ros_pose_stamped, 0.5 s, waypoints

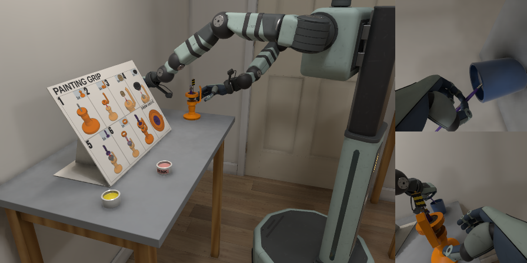R 522 159 879, 18 88 -44, 98 -21 -2, 46, tips 13 10 105, 17 68 106, 3 68 105, -11 69 102. L 747 360 894, 48 58 -66, -84 51 -17, 0, tips 15 -31 91, 16 -44 92, 6 -38 53, -9 -36 47. Base. Camera -244 1151 1258, 57 -72 -40, -78 -62 0
right_pose: {position: {x: 0.5221, y: 0.1594, z: 0.8785}, orientation: {x: -0.662, y: -0.530, z: -0.406, w: 0.339}}
right_gripper: {position: 0.0457}
right_thumb: {thumb_x: 0.0132, thumb_y: 0.0101, thumb_z: 0.1049}
right_index: {index_x: 0.0174, index_y: 0.0683, index_z: 0.1057}
right_middle: {middle_x: 0.0032, middle_y: 0.0685, middle_z: 0.1055}
right_ring: {ring_x: -0.0106, ring_y: 0.0689, ring_z: 0.1022}
left_pose: {position: {x: 0.7466, y: 0.3600, z: 0.8940}, orientation: {x: -0.476, y: 0.776, z: 0.131, w: 0.391}}
left_gripper: {position: 0.0000}
left_thumb: {thumb_x: 0.0148, thumb_y: -0.0313, thumb_z: 0.0908}
left_index: {index_x: 0.0158, index_y: -0.0440, index_z: 0.0916}
left_middle: {middle_x: 0.0055, middle_y: -0.0375, middle_z: 0.0526}
left_ring: {ring_x: -0.0086, ring_y: -0.0360, ring_z: 0.0467}
base: {forward: 0.0000, left: 0.0000, turn_left: 0.000}

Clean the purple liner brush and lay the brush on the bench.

right_pose: {position: {x: 0.5219, y: 0.1594, z: 0.8787}, orientation: {x: -0.662, y: -0.531, z: -0.406, w: 0.339}}
right_gripper: {position: 0.0459}
right_thumb: {thumb_x: 0.0137, thumb_y: 0.0097, thumb_z: 0.1049}
right_middle: {middle_x: 0.0037, middle_y: 0.0691, middle_z: 0.1054}
right_ring: {ring_x: -0.0105, ring_y: 0.0691, ring_z: 0.1020}
left_pose: {position: {x: 0.7524, y: 0.3651, z: 0.8941}, orientation: {x: -0.476, y: 0.776, z: 0.131, w: 0.391}}
left_thumb: {thumb_x: 0.0148, thumb_y: -0.0413, thumb_z: 0.0859}
left_index: {index_x: 0.0191, index_y: -0.0310, index_z: 0.0811}
left_middle: {middle_x: 0.0055, middle_y: -0.0376, middle_z: 0.0526}
left_ring: {ring_x: -0.0086, ring_y: -0.0360, ring_z: 0.0466}
base: {forward: -0.0001, left: 0.0001, turn_left: 0.000}
